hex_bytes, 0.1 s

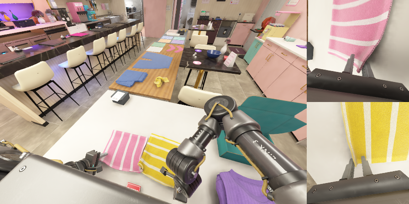R 118 656 60, 0 100 0, 28 0 96, 22. L -285 652 195, 26 79 55, -19 60 -78, 22. Base. Head 15 45. Camera 675, 0 71 71, 100 0 0

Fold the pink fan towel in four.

800800800800800800C437FB7F5804800800800CDB800800800800800
